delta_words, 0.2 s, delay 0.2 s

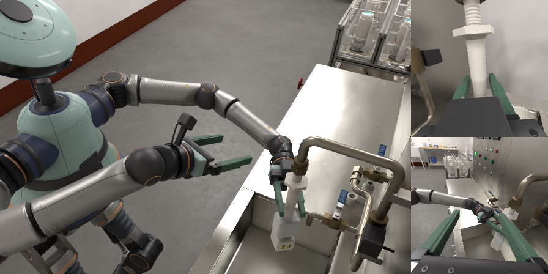R 60 541 600, 72 36 60, 64 0 -77, 80. L 210 703 559, -3 1 -100, -100 -1 3, 38. Camera 1150, 0 65 76, 100 -1 0

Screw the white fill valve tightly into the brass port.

R right 0 tipaway 0 L right 0 ccw 1 close 18
